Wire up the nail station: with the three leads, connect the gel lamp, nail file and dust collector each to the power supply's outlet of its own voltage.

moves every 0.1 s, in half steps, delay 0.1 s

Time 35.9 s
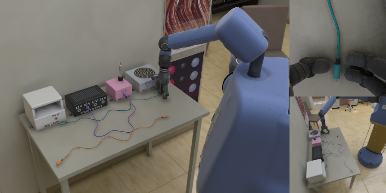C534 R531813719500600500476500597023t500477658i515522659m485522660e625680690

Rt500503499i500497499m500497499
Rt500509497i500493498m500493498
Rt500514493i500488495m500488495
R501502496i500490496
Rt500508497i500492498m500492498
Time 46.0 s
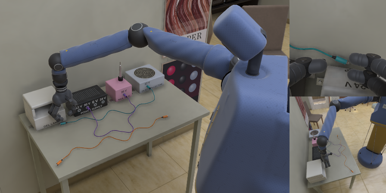C534 R391800641500600500425500434035t500470659i515528660m485528660e495675645

hold
hold
hold
hold
hold
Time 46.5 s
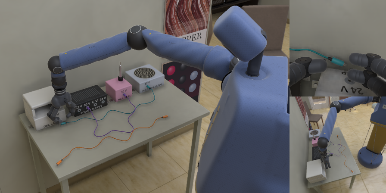C534 R390802641500600500425500434035t500470659i515528660m485528660e493678644

hold
R504496498
hold
hold
hold
R506502505
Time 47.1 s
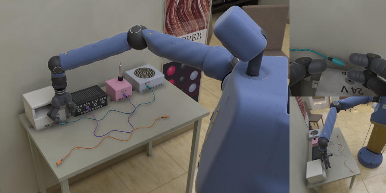C534 R390802641500600500425500434035t500470659i515528660m485528660e493678644

R512508514
R518514522
R520516526
R517522521
R511528511
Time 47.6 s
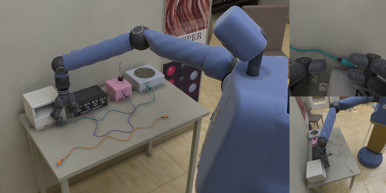C534 R393806646500600500425500434035t500470659i515528660m485528660e496679647

R506528502501500498500
R504522498
R511508486
R524506476m500502502
R533504464m500502503
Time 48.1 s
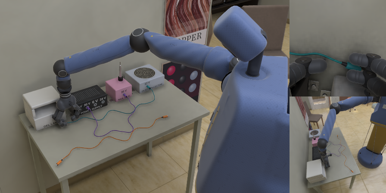C534 R395811645500600500425500434034t500470659i515528660m485526657e496683647

R536504457m500503504
R537506455m500503504e514498511
R537504455m500504505e513498510
R533500460m500502502
R527492465m500500499
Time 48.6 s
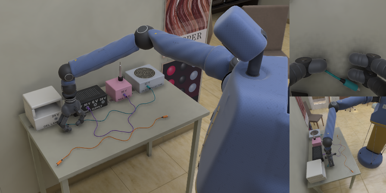C534 R403812635500600500425500434036t500470659i515528660m485529662e502681652

R517480478498494499500m500499498
R507466491500484500500
R501468498500462500500
R501480498500440500500
R498486499500428500500e486474489
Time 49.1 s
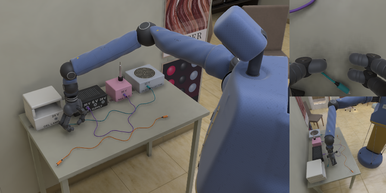C534 R406807632500600500439500421035t500470659i515528660m485528660e504678655

R498486499500424500500
R498486499500422500500
R498486499500422500500
R496486499502422501500
R496486499502422501500e482470478
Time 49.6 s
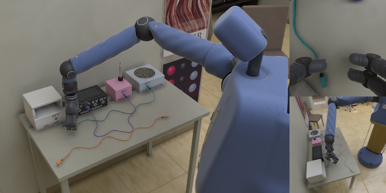C534 R405804632500600499504500400035t500470659i515528660m485528660e502670653

R496490499502426501500
R496488499503432500500e485490486
R496488499500446500500e492510494
R496492499500462500500e494510495
R499498502500482500500e492510491
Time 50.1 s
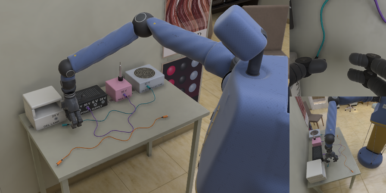C534 R403802633500600500559500419035t500470659i515528660m485528660e500664650

hold
hold
R502496497502500501500
hold
hold
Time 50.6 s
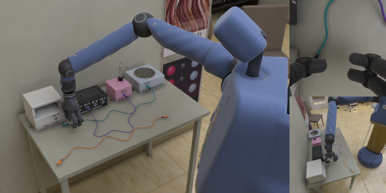C534 R403802633500600500563500422035t500470659i515528660m485528660e499664650

R501480498
R501462498
R506444499
R512442501
R517456511
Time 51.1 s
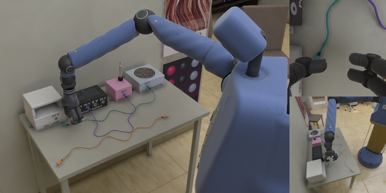C534 R404794633499600500563501422035t500470659i515528660m485528660e501660651

R522482517
R519496512
R508498503
hold
hold
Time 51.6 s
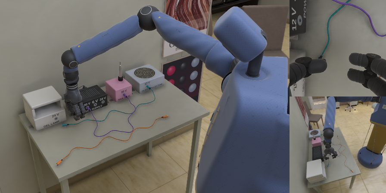C534 R407791636500600500563500422035t500470659i515528660m485528660e505657655

R496500502500510500500
R491504505500522500500
R488508506498538499500
R488508506500550500500
R488510509500562500500
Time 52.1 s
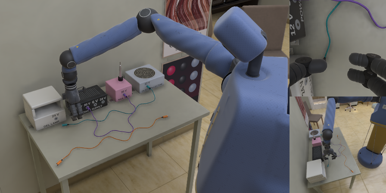C534 R405792637500600500546500411035t500470659i515528660m485528660e504660654

R487508507500570500500e484534488
R487512507500576500500
R485510506500576500500
R487514507500576500500
R485512509500576500500
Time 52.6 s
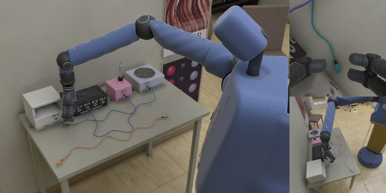C534 R401796640500600500483500401035t500470659i515528660m485528660e502668653

R488514506500576500500
R491514505500576500500e487538487
R491518508500576500500e488534486
R493522509500570500500e488538486
R493538509500546500500
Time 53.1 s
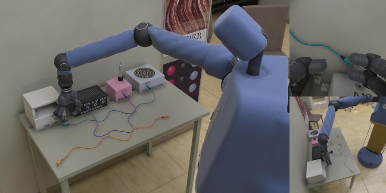C534 R398801642500600499424500435035t500470659i515528660m485528660e500677651

R493546509502520501500
R496546505
R501532498
R511514486
R519502472
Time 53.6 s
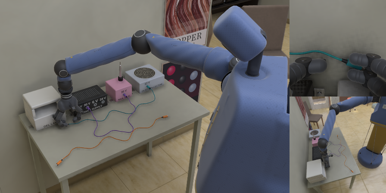C534 R397812644500600500416500447035t500470659i515528660m485528660e498686649

R525494461
R529496456
R530496455
R530498455
R531498453
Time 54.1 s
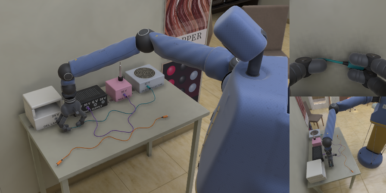C534 R404812633500600500416500446035t500470659i515528660m485528660e503686654

R531498456e504500505
R529496459
R524494466498498499500
R514480478498494499500
R505468491500484500500
